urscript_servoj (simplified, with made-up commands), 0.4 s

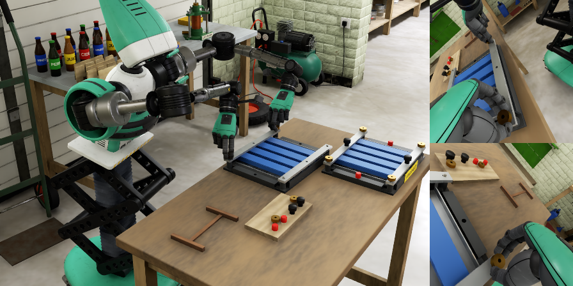R joints 121 -2 -103 92 95 -112 163, 440 41 62, 1 0 -100, 28 -96 0, 18, tips 15 30 124, 23 63 124, 6 63 125, -10 43 56, -22 42 51. L joints 127 71 -115 90 133 -78 -82, 502 319 62, 0 1 -100, 7 100 1, 18, tips 16 -31 124, 24 -64 125, 7 -65 125, -10 -42 56, -22 -42 51. Torso joints 145. Base. Camera 1131 -1456 940, -40 80 -45, 90 44 0
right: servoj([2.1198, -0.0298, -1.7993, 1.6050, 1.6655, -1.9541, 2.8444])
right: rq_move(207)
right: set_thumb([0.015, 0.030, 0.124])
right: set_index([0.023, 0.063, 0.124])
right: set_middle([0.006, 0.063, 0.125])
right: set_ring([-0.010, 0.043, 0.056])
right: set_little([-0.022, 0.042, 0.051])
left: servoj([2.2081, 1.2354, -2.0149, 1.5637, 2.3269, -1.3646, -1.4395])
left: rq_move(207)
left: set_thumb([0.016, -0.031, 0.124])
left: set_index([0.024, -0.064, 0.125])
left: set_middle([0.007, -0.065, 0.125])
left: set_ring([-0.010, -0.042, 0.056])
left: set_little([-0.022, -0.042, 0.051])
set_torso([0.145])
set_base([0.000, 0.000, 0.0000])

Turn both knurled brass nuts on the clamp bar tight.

right: servoj([2.0735, -0.0410, -1.7768, 1.5481, 1.6818, -1.9989, 2.9127])
right: rq_move(191)
right: set_thumb([0.016, 0.027, 0.124])
right: set_index([0.024, 0.066, 0.125])
right: set_middle([0.007, 0.067, 0.126])
right: set_ring([-0.010, 0.042, 0.056])
left: servoj([2.1807, 1.1880, -2.0067, 1.5106, 2.3500, -1.4236, -1.5413])
left: rq_move(193)
left: set_thumb([0.015, -0.028, 0.124])
left: set_index([0.024, -0.066, 0.125])
left: set_middle([0.006, -0.068, 0.125])
left: set_little([-0.021, -0.042, 0.051])
set_torso([0.147])
